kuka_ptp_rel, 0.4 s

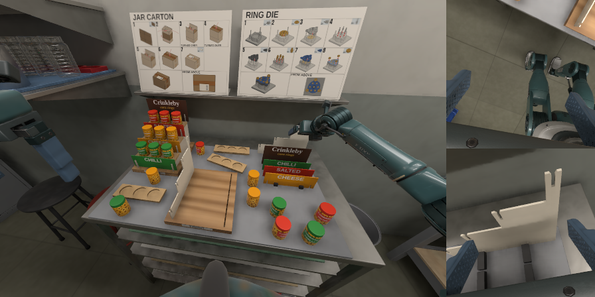R joints 61 50 -48 82 -137 64 35, 671 -383 168, 73 -11 -67, -16 -99 -2, 104. L joints 3 125 26 123 -46 92 -139, 296 293 331, 0 0 -100, 0 -100 0, 110. Torso joints 406. Base. Head -2 36. Camera 117 -4 500, 81 -3 -59, -4 -100 0

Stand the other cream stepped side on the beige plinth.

R: PTP_REL {A1 0.22, A2 -0.05, A3 0.14, A4 -1.20, A5 -0.11, A6 -0.05, A7 0.02}
L: PTP_REL {A1 -0.04, A2 0.05, A3 0.03, A4 -0.01, A5 0.02, A6 -0.02, A7 0.01}
